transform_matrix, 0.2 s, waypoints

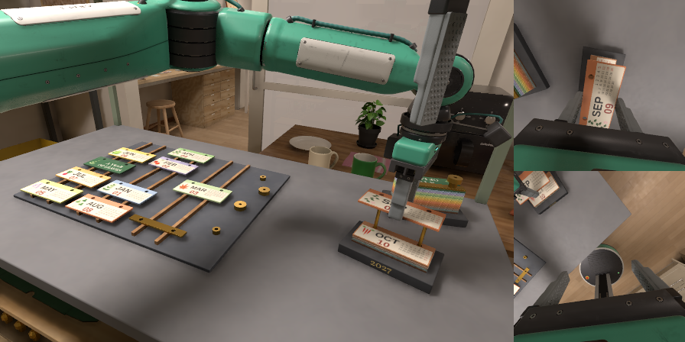R 498 -60 334, 0 0 -100, 0 -100 0, 110. L 725 127 117, -1 0 -100, -94 -35 1, 57. Base. Camera 269 -131 387, 48 77 -43, 86 -51 4
right matrix: 1.000 0.000 -0.002 0.498 0.000 -1.000 -0.001 -0.060 -0.002 0.001 -1.000 0.334; gripper: 0.110
left matrix: 0.353 -0.936 -0.008 0.725 -0.936 -0.353 0.000 0.127 -0.003 0.007 -1.000 0.117; gripper: 0.057
base: 0.000 0.000 0.000

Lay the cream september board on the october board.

right matrix: 1.000 0.000 -0.001 0.498 0.000 -1.000 -0.002 -0.060 -0.001 0.002 -1.000 0.334
left matrix: 0.352 -0.936 -0.008 0.725 -0.936 -0.352 0.001 0.126 -0.003 0.007 -1.000 0.116; gripper: 0.046
